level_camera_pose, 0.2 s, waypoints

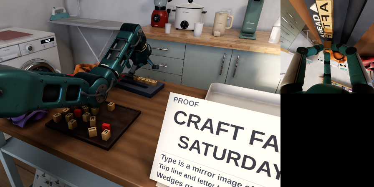R -34 334 866, -30 80 53, -90 -5 -43, 19, tips 0 -20 152, 18 10 153, -12 7 149. Base. Camera 406, 1 47 88, 100 -2 0
R491583467470580553410495457019t500500500i500500500m500500500 B500500500

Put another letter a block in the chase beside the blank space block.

R491584467471579553409495458004t500505498i494497498
